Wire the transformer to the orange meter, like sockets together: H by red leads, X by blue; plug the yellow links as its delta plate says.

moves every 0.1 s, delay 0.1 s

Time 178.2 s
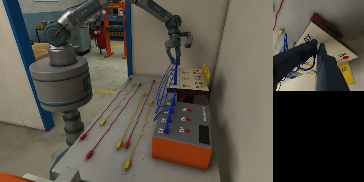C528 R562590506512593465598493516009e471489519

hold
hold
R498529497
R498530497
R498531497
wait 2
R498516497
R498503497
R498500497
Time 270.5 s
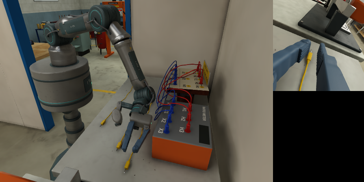C528 R488619358471535411404486526020e463516450

R500513495
R499508498
R499503500
hold
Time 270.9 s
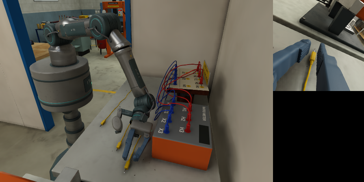C528 R488624355471534410404485525020e463524448

hold
hold
R498500502502500497503
R497501504503501494500
R496501504504502493500
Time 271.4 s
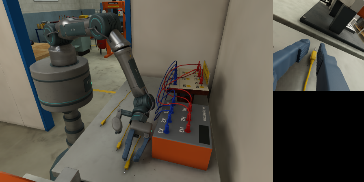C528 R488625356472536411404487525023e463524448

R497502504505502493500
R498503503505501493500
R498503503504501493500
R498504502504501493500
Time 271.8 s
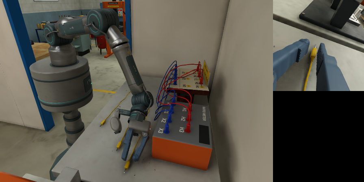C528 R487626357474544414404495526023e462520447

R499503502503501494500
R499503502502501497500
R499502502
R499502501
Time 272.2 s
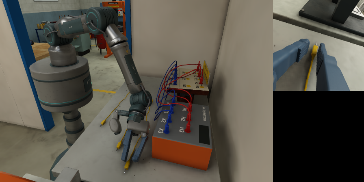C528 R487628357476549416404501528023e461518446

hold
hold
R499498501
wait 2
R499498501500500499477
hold
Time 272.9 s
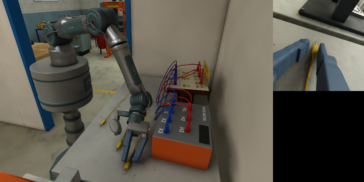C528 R487629357476549416404500528023e461519446

hold
hold
hold
hold
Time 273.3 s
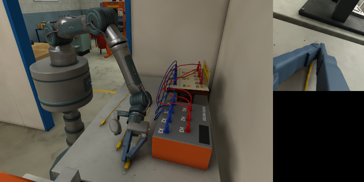C528 R487629357476549416404501528000e461519446

hold
hold
R499498501500500500521
hold
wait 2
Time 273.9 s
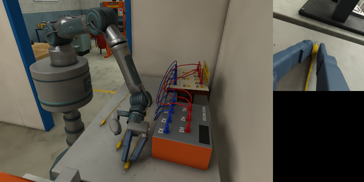C528 R487629357476549416404501528021e461519446

hold
hold
R499497499498500504500
R499496497496499507500
R498497497495499509500
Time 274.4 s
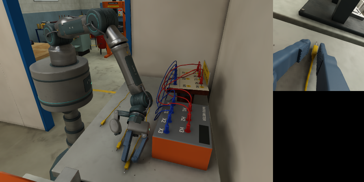C528 R487628357475547415404498528021e461519446

R498499497494499509500
R498500498494500509500
R499501499495500508500
R499502500497499505500
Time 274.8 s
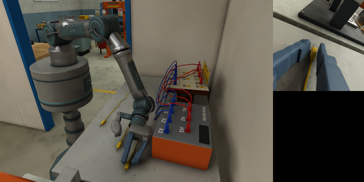C528 R487629355470537412405488528021e463526447

R498503501
R498501501499500500500
R498501501
hold
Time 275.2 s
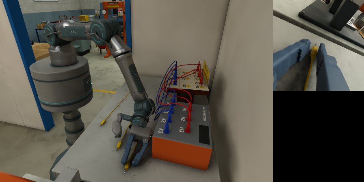C528 R487630355469534411405486527021e464530447

hold
R498500502
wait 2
R498500503500500500479
hold
R499500502
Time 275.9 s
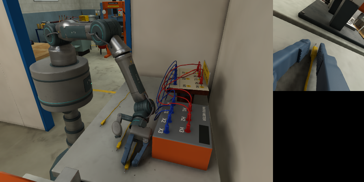C528 R487630355469534411405486527021e464530447

hold
hold
hold
R499490503
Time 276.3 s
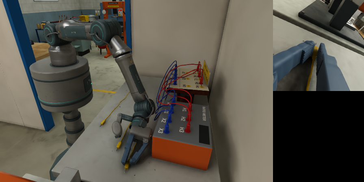C528 R487630355469534411405486527011e464530447

R499480506
R498468514
R497462523
R497458536
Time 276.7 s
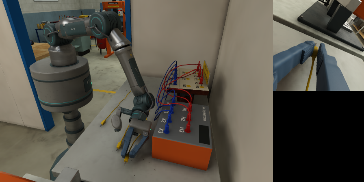C528 R486622359470534411405486527011e464523449

R498457546
R499458553502503499500
R500461556504506496500
R504464557507509494500
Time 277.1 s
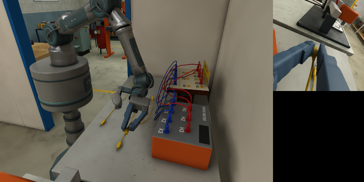C528 R486605378469536412405487528011e464503459

R508466557509511492500
R513468557511513490500
R517470557512513488500
R524471555513512487500
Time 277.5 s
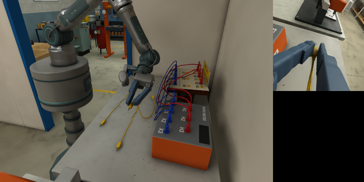C528 R491592401462551423409494541011e462486474

R529472553514512486500
R533474551516512485500
R537475550517512484500
R540476548517511483500
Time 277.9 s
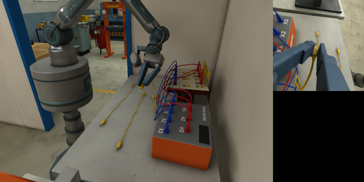C528 R503582422464573441416503555011e457475484

R542476547517511482500
R544477546518510482500
R546477546519509482500
R547478546519509481500
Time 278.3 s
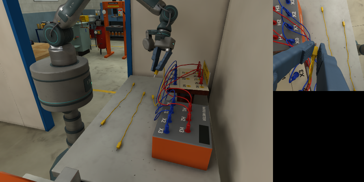C528 R521573441477591465426507567011e455471488

R547478546519508481500
R547478547519508482500
R547478547519507482500
R547481549518507483500
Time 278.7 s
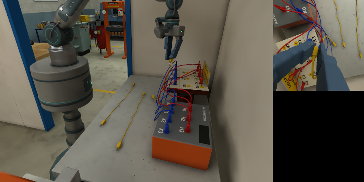C528 R540564459499600491436506577011e454470490

R546484550517506484500
R545493551516505485500
R541505549515505486500
R533523541512504489500
